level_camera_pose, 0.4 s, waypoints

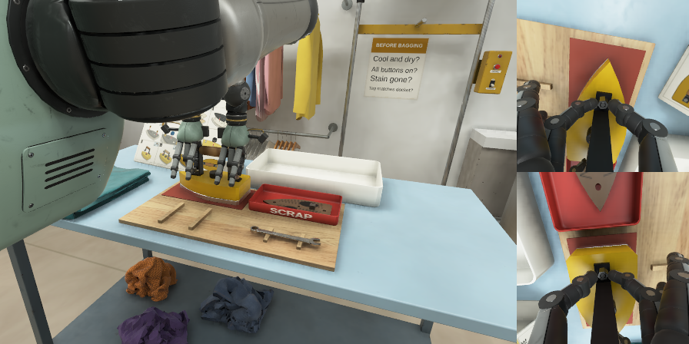R -57 320 846, 0 100 -1, -33 -1 -94, 13, tips 0 -16 145, 23 89 140, 0 15 147, -23 85 143. L -194 322 893, 1 100 0, 25 0 97, 13, tips 0 16 144, 23 -88 140, 0 -15 146, -23 -86 141. Base. Camera 417, 1 35 94, 100 -3 0
R486580462500600499467499406013t500500500i500500500m500500500r500500500 L452580473501600500525500597013t500500500i500500500m500500500r500500500 B500500500

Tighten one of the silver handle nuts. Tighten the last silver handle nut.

R486580461500600499469499405016t500499500i500507494r500512491 L451580473501600500522500597015t500501500i500492494m500501500r500491494
